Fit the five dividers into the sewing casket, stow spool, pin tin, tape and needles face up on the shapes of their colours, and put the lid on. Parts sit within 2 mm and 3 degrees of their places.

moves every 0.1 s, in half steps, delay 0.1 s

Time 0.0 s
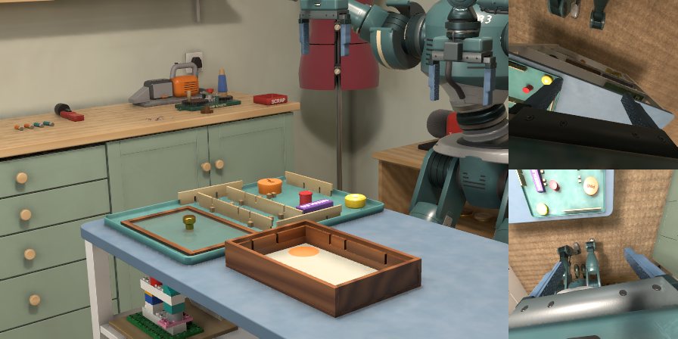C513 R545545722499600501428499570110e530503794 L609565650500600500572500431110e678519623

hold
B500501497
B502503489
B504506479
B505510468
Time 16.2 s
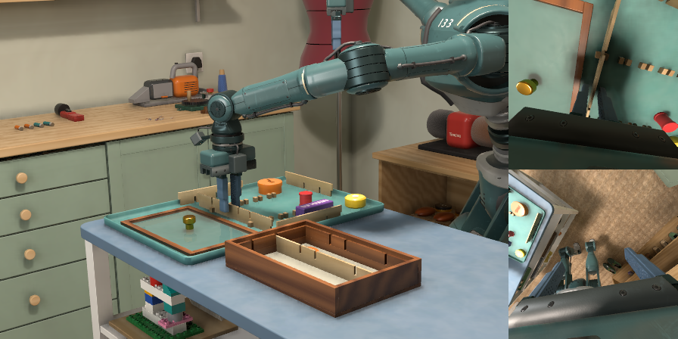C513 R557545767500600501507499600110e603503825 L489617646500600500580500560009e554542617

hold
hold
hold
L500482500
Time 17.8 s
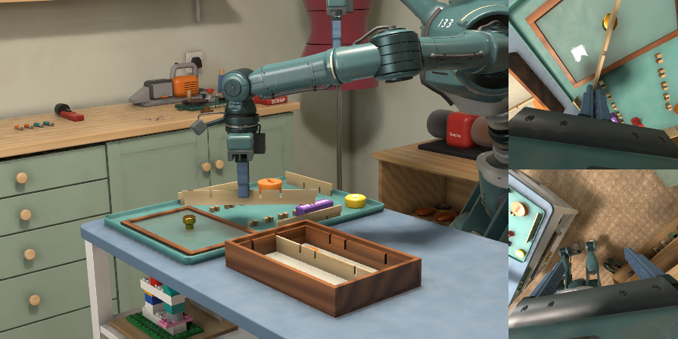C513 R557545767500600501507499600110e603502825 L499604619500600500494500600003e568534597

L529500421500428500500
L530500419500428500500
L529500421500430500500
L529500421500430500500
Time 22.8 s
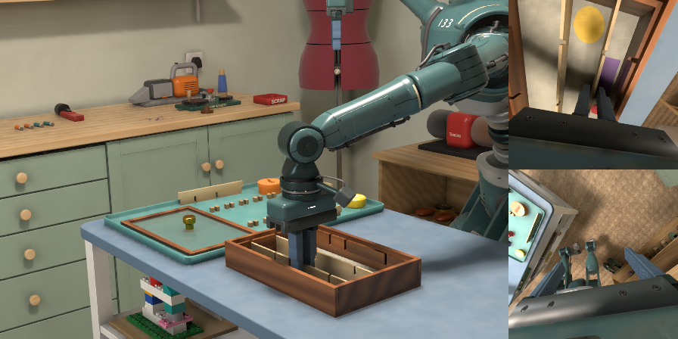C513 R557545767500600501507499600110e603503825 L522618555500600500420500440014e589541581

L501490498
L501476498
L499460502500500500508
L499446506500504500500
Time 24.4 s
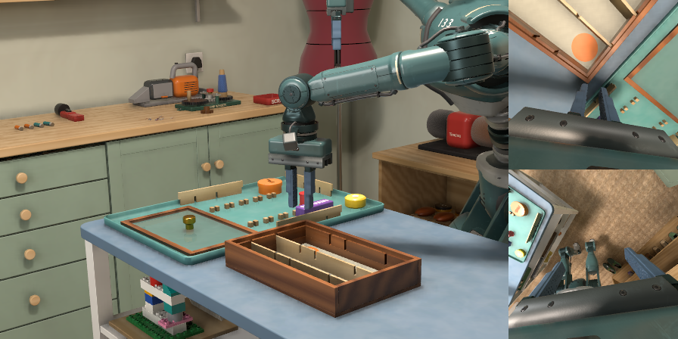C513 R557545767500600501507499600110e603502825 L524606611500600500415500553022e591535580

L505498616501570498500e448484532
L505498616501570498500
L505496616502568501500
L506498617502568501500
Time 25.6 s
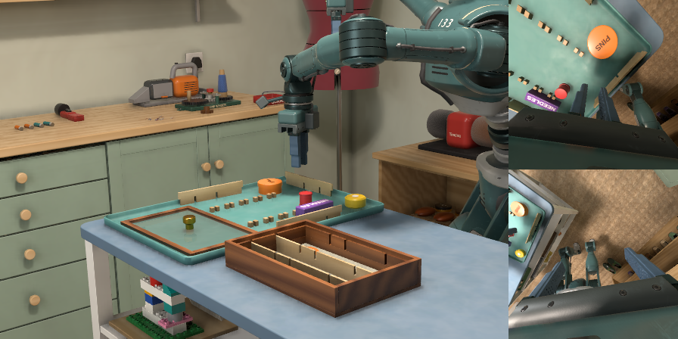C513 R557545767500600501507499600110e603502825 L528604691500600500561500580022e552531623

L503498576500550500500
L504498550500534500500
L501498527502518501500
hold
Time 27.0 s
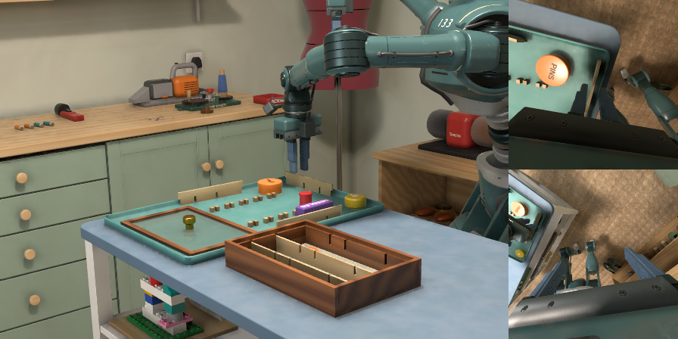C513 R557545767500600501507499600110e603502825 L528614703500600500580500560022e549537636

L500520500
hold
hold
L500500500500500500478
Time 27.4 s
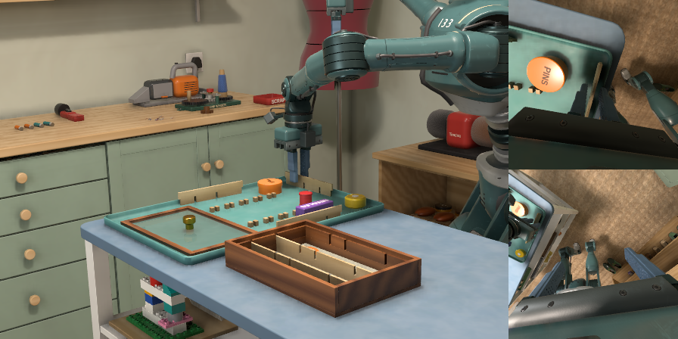C513 R557545767500600501507499600110e603503825 L528618704500600500580500560022e548538636

hold
hold
hold
hold
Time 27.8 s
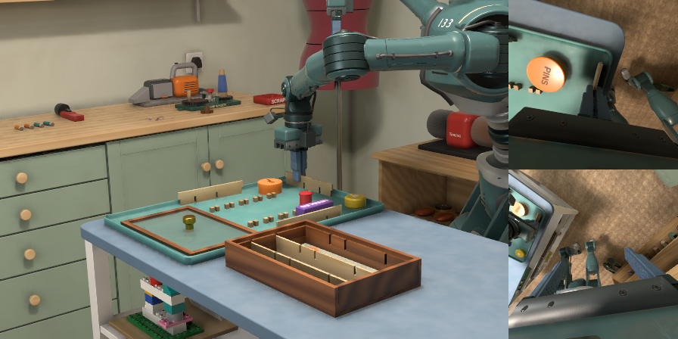C513 R557545767500600501507499600110e603503825 L528618704500600500580500560004e548538636

hold
L500484500
L500466500500502500500
L500448496
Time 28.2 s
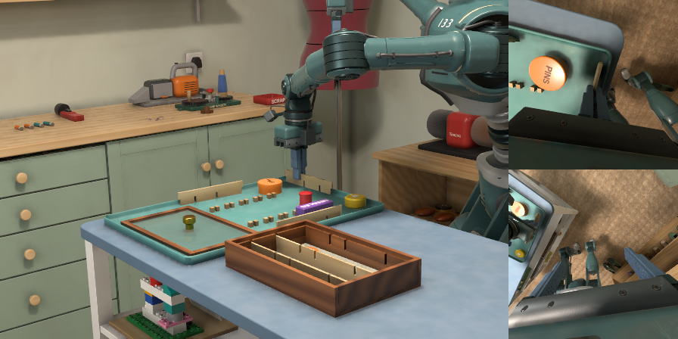C513 R557545767500600501507499600110e603503825 L528614704500600500581500559003e549536636

L499438487
L500454465498508499500
L499476438498518499500
L496492411500526500500
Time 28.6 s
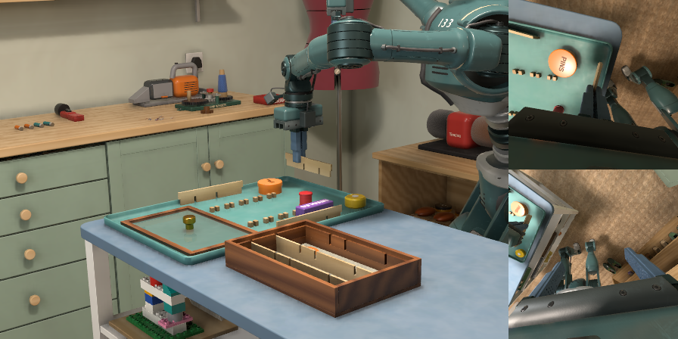C513 R557545767500600501507499600110e603503825 L528604696500600500584501554003e551531628

L497498391500534500500
L499500381500542500500
L500500379498546499500
L498500378498548499500e558500416
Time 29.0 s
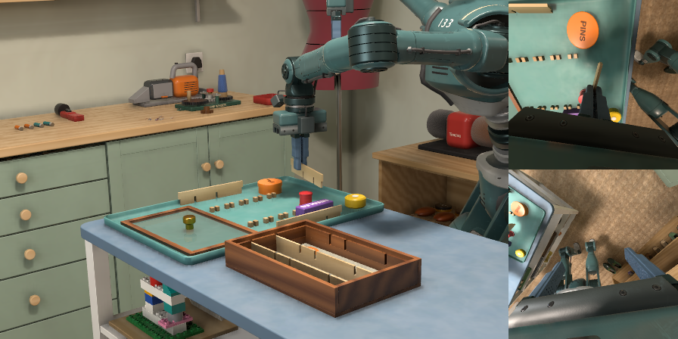C513 R557545767500600501507499600110e603503825 L528604674499600500595501530003e558531611

L498500378498550499500e565498420
L498500378498550499500e569504426
L498500378498548499500e569510435
L497500380500548500500e569506444
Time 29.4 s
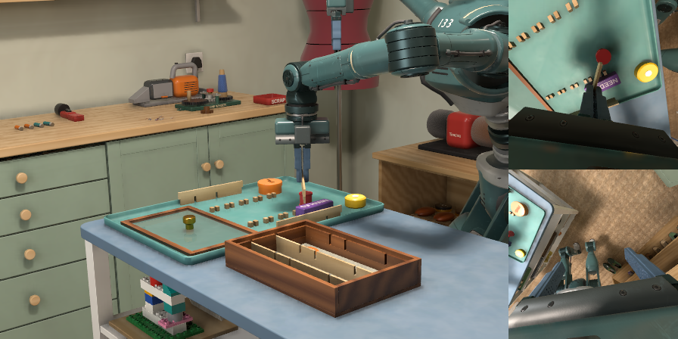C513 R557545767500600501507499600110e603503825 L527604644499600500599501489003e576533590

L497500380500550500500
L500500379498550499500
L498500378498548499500
L498500378498548499500
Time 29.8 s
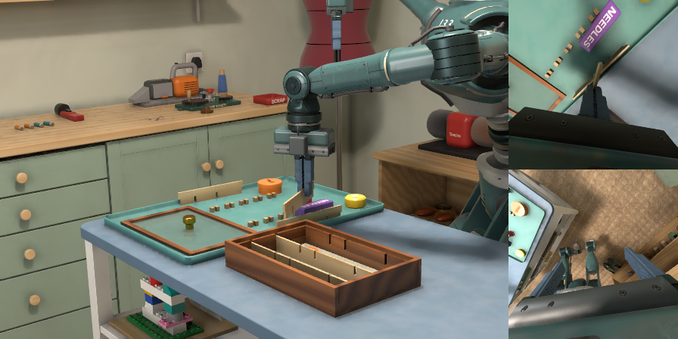C513 R557545767500600501507499600110e603503825 L527604617500600501589501454003e590535580

L499500381498550499500
L498500383498546499500
L498500387500538500500
L498500407500530500500
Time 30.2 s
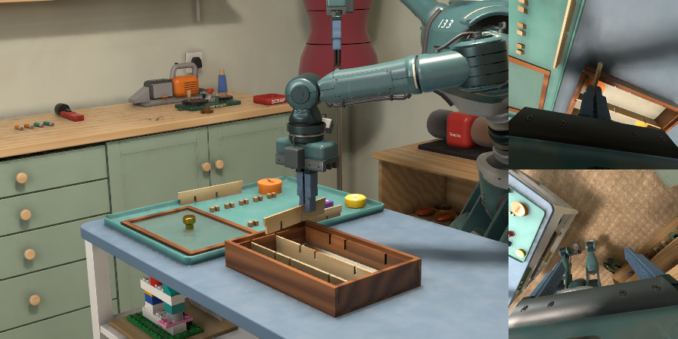C513 R557545767500600501507499600110e603503825 L527604594500600500571500430003e597537577

L501500430498524499500e507496499
L500506461
L498510484
L498510495500502500500
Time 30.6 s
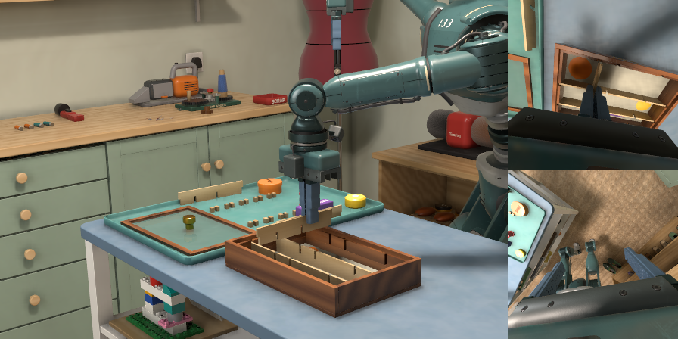C513 R557545767500600501507499600110e603503825 L527605581500600500561500421003e600537576

hold
hold
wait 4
L501500503
L500500504
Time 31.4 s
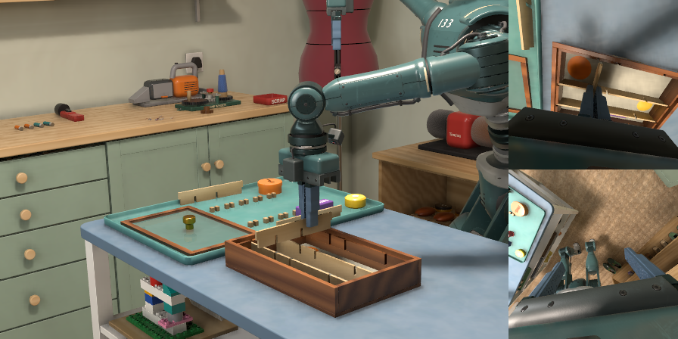C513 R557545767500600501507499600110e603503825 L527606581500600500560500420003e600537576

L501506503502500496500
L499512502505500494500
L500518500
L500522500501500498500
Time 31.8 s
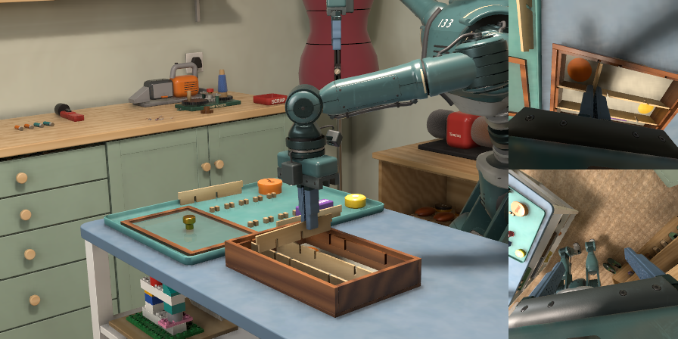C513 R557545767500600501507499600110e603503825 L527608581503600503560500420003e598537577

L500520500
L500518500
L500516500
L500514500
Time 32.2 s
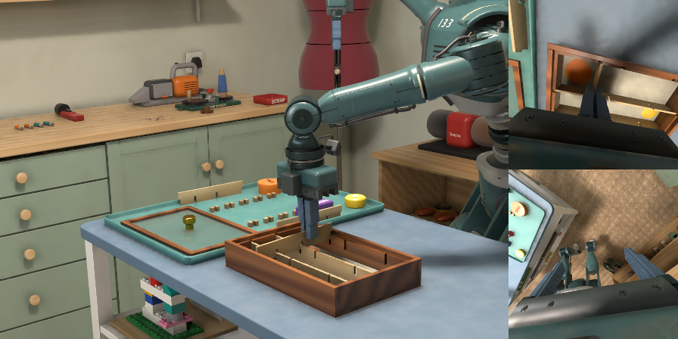C513 R557545767500600501507499600110e603503825 L527612581504600502560500420003e597538577

L500510500
L498506499
L498508499
L500512500498500504500
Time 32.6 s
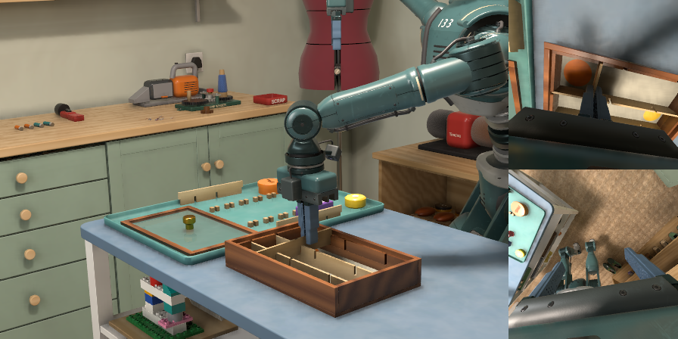C513 R557545767500600501507499600110e603503825 L527614581504600502560500420003e596539578

L502514501498500505500
L502514501498500505500
L502512501497500503500
L500510500
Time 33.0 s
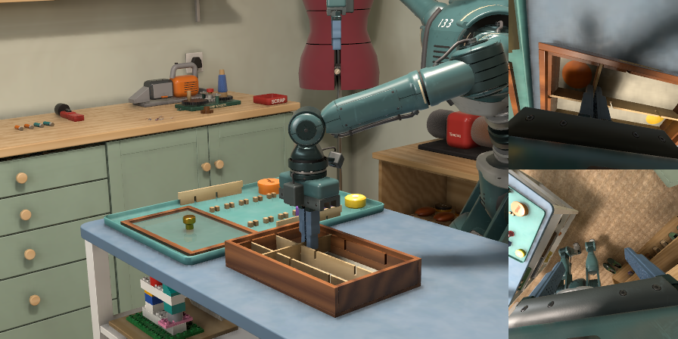C513 R557545767500600501507499600110e603503825 L527617581500600500560500420003e597539577

L500506500
hold
hold
L500504500500500500511
L500502500
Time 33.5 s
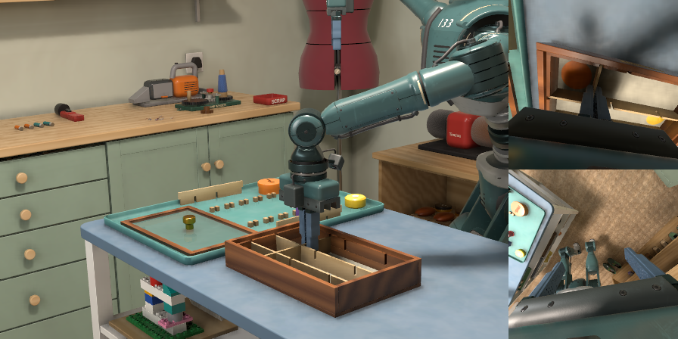C513 R557545767500600501507499600110e603503825 L527618581500600500560500420004e597539577

L500486500
L500468500499502502508
L499452502
L496446509500500500500
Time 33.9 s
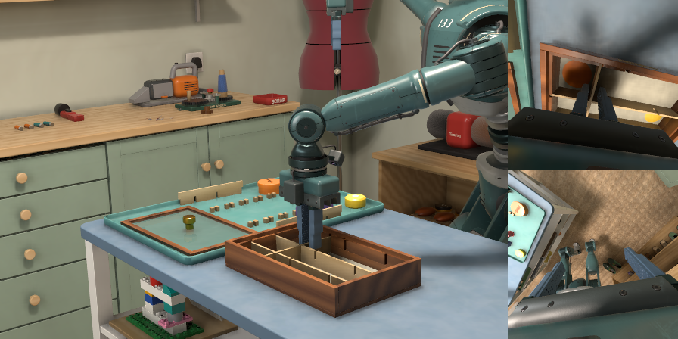C513 R557545767500600501507499600110e603503825 L527613581500600500559500420022e599538576

L489462530
L479482552
L467494577e456484520
L462498599e442484526
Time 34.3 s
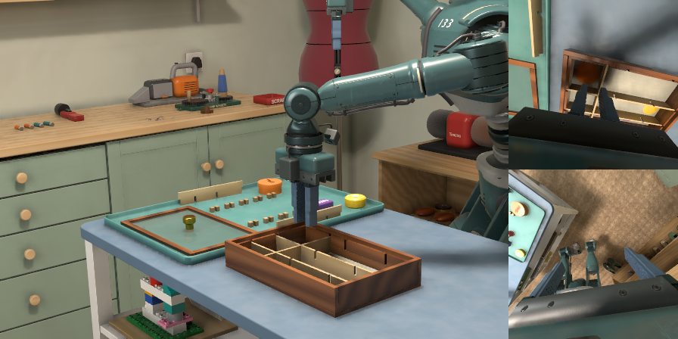C513 R557545767500600501507499600110e603503825 L523606590500600500560500420022e594536579

L456496607500502500500
L456498612
L455498614502502501500
L456498612
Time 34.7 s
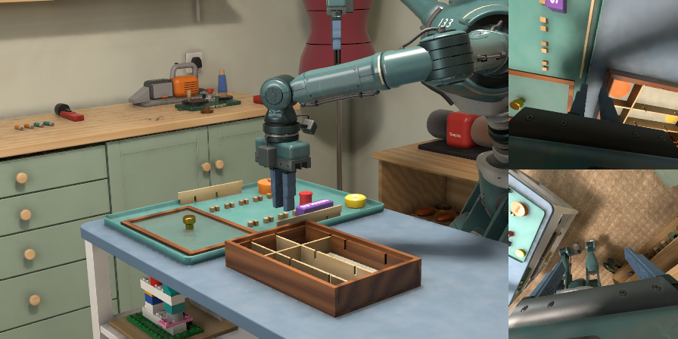C513 R557545767500600501507499600110e603502825 L515606610500600499559499419022e583535585

L456498612500502500500
L456498612500504500500e431490570
L456498612
L454496611
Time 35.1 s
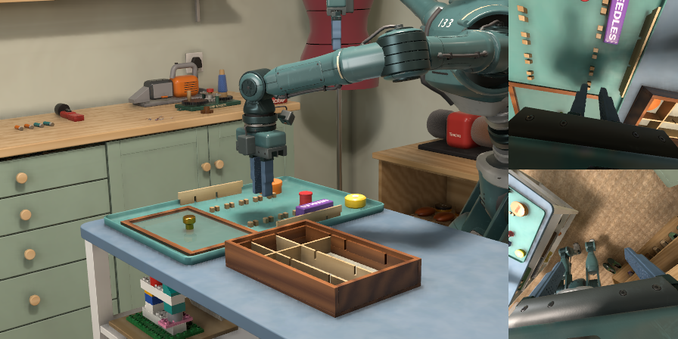C513 R557545767500600501507499600110e603503825 L505605635500600500557499418022e567534598

L454496611502502501500
L456498612502504501500
L456496612
L457498610499502502500
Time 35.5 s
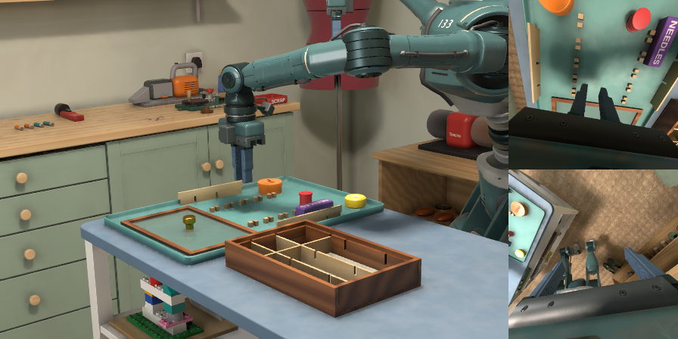C513 R557545767500600501507499600110e603503825 L494604663500600500556500417022e552535624

L458498602
L467498588
L477498562
L485500537
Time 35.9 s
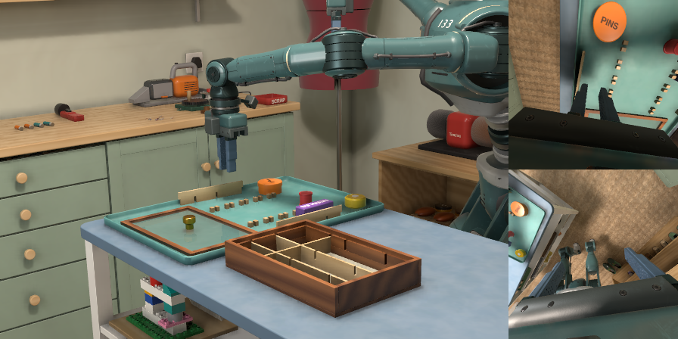C513 R557545767500600501507499600110e603503825 L485604684500600500555500417022e547538646

L491500516
hold
hold
hold
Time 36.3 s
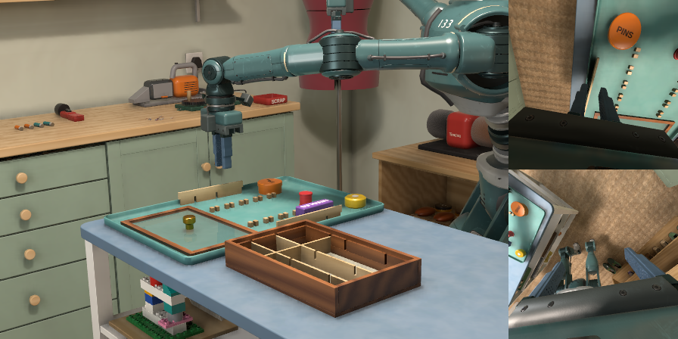C513 R557545767500600501507499600110e603503825 L484604687500600500555500417022e547539649

hold
hold
L498520499
L497542501
L499548502501500498500
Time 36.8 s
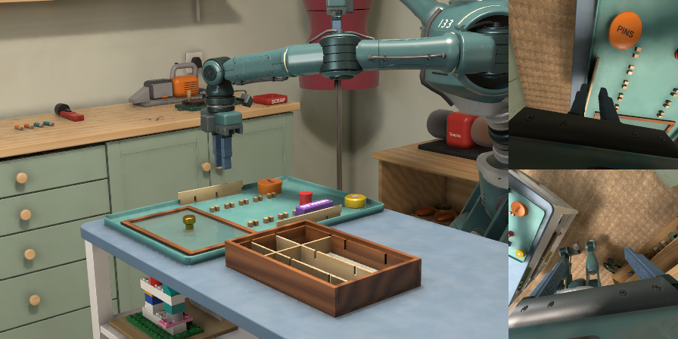C513 R557545767500600501507499600110e603503825 L483607687499600500555500417022e547542650

L499540502
L499536502
L500532500
L500520500
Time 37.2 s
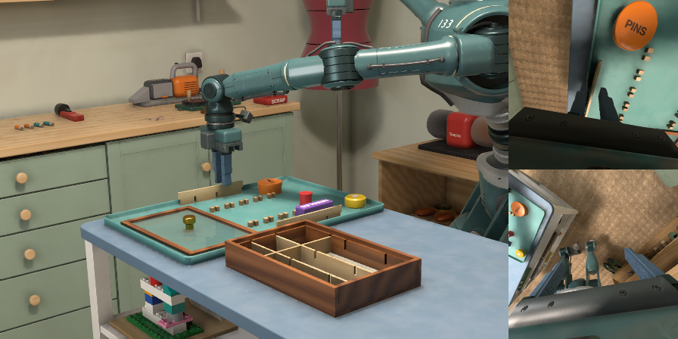C513 R557545767500600501507499600110e603503825 L483616687500600500555500417022e548547653

L500506500
hold
L500500500500500500478
hold
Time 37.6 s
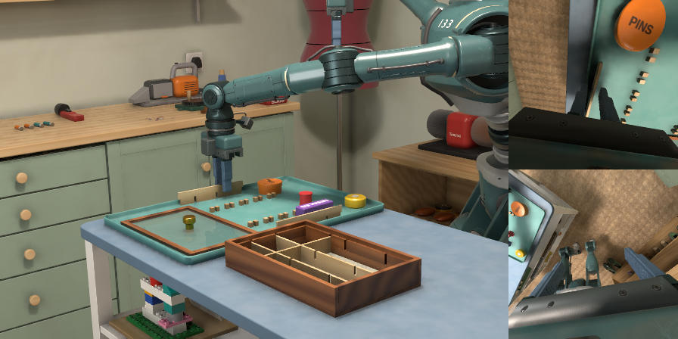C513 R557545767500600501507499600110e603503825 L483617687500600500555500417020e548547653

hold
hold
hold
hold
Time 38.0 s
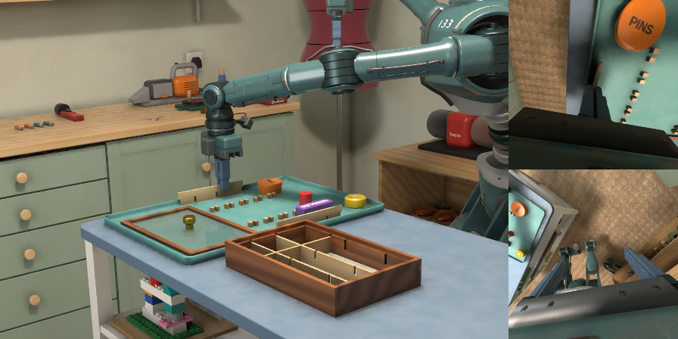C513 R557545767500600501507499600110e603503825 L483617687500600500555500417003e548547653

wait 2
L500484500
L501466498
L502446495
L506438487
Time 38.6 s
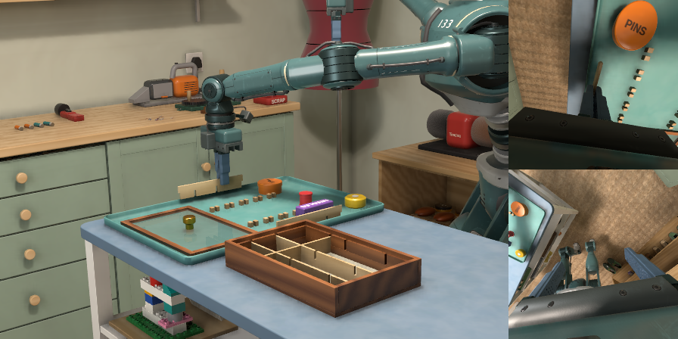C513 R557545767500600501507499600110e603503825 L483612687500600500555500417003e548545652

L513452466500498500500
L524478443e508468420
L534494414
L542498396
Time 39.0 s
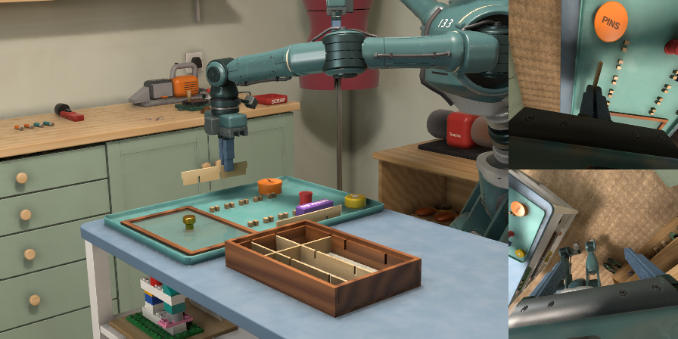C513 R557545767500600501507499600110e603503825 L487604678500600500556500417003e548537639

L546500389
L548500388
L548498388500498500500
L548500388498496499500
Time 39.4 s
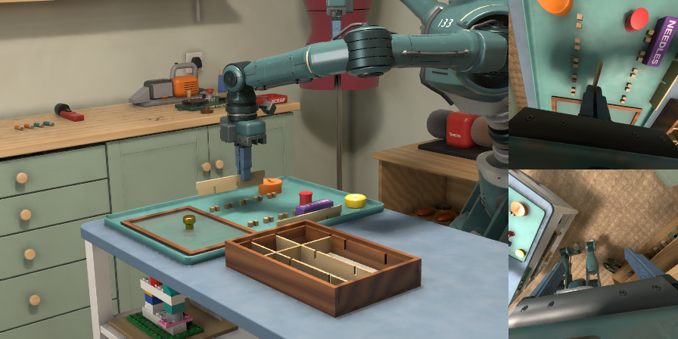C513 R557545767500600501507499600110e603502825 L498604653499600501556501417003e556534614

L547500387499496497500
L547500387e567496425
L548500388500498500500e571494431
L548500388500496500500
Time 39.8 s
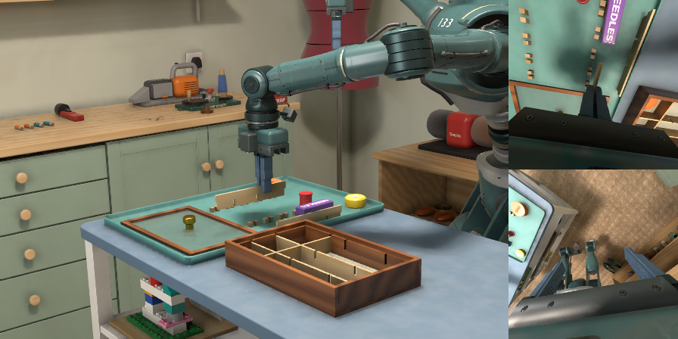C513 R557545767500600501507499600110e603502825 L509604628500600501558501419003e570533595

L547500387
L547500387
L548500388498498499500
L548500388
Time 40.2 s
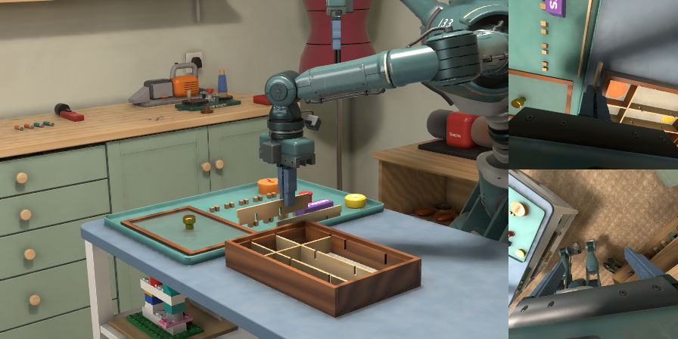C513 R557545767500600501507499600110e603503825 L519604604500600501559501420003e587535582

L548500390
L543500394
L536500411
L528500434
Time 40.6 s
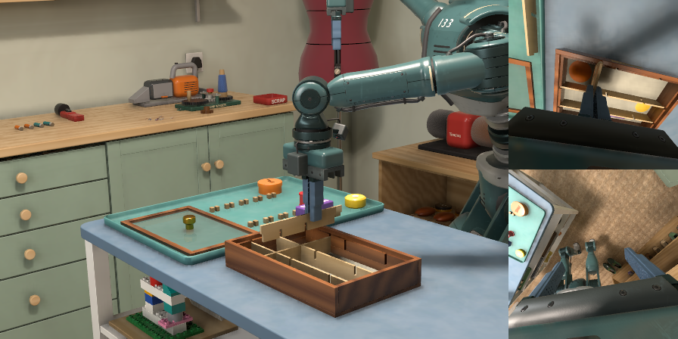C513 R557545767500600501507499600110e603503825 L530604580500600501560501420003e602537575

L516506464
L507512485
L502510496
hold
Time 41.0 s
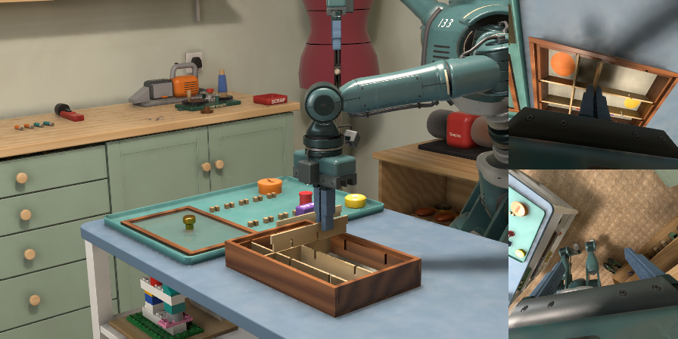C513 R557545767500600501507499600110e603503825 L533606573500600500560500420003e606539574

L500500500
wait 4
L497506501502500495500
L497512501506500492500
L498518499
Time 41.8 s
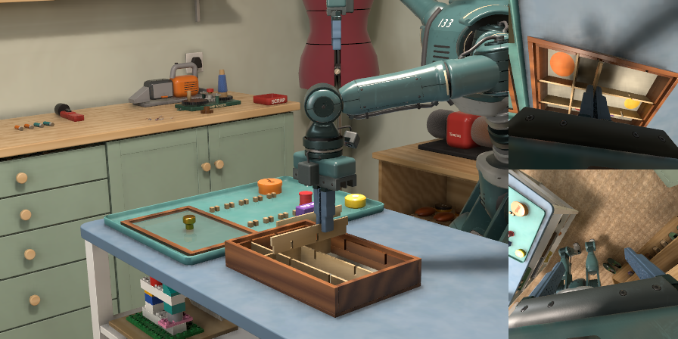C513 R557545767500600501507499600110e603503825 L533607573502600502560500420003e604538575

L500522500
L500520500
L500518500
L500518500
